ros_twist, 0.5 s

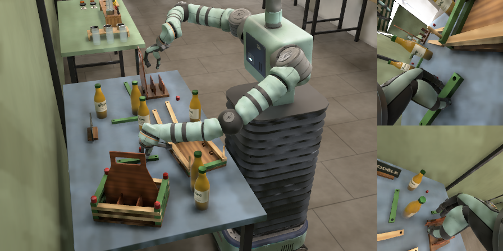R 469 -255 243, 0 0 -100, 69 -72 0, 33, tips 13 16 104, 18 62 105, 3 62 105. L 592 100 15, 20 -2 -98, 12 99 0, 19, tips 13 -22 105, 18 -53 106, 3 -54 106. Base. Camera 802 1418 1019, -24 -81 -54, -96 29 -1

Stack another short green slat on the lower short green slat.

right_twist: {linear: {x: 0.000, y: 0.000, z: 0.000}, angular: {x: 0.00, y: 0.00, z: 0.00}}
right_gripper: {position: 0.034}
right_thumb: {thumb_x: 0.000, thumb_y: 0.000, thumb_z: 0.000}
right_index: {index_x: 0.000, index_y: 0.000, index_z: 0.000}
right_middle: {middle_x: 0.000, middle_y: 0.000, middle_z: 0.000}
left_twist: {linear: {x: 0.000, y: 0.000, z: 0.000}, angular: {x: 0.00, y: 0.00, z: 0.00}}
left_gripper: {position: 0.001}
left_thumb: {thumb_x: 0.004, thumb_y: -0.030, thumb_z: -0.010}
left_index: {index_x: -0.002, index_y: 0.019, index_z: -0.008}
left_middle: {middle_x: 0.002, middle_y: 0.007, middle_z: -0.004}
cmd_vel: {linear: {x: 0.000, y: 0.000}, angular: {z: 0.000}}
